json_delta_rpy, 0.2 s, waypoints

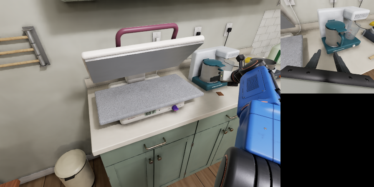R 298 -729 138, 37 -75 -55, -92 -36 -14, 54. Camera 401 116 540, 37 -75 -55, -91 -42 -5

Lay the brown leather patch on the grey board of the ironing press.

{"arm": {"position": {"x": -26.6, "y": -33.1, "z": -35.2}, "rotation": {"roll": -2.1, "pitch": 3.4, "yaw": 2.5}}}
